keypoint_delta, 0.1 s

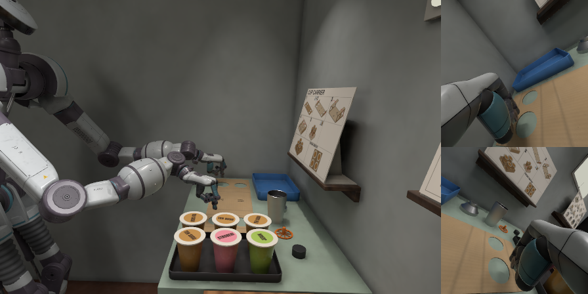R -20 468 965, 32 91 -26, 81 -41 -42, 0, tips 30 54 100, 26 60 154, 8 54 93. L 14 473 1381, 35 91 21, -87 40 -29, 0, tips 30 -54 100, 26 -60 154, 8 -55 93. Base. Camera 1335, 0 22 98, 100 -2 0

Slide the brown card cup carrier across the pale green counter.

R500509500500500500500500500t501500500i500500500m500500500 L498507503t500500500i500500500m500500500 B500500500
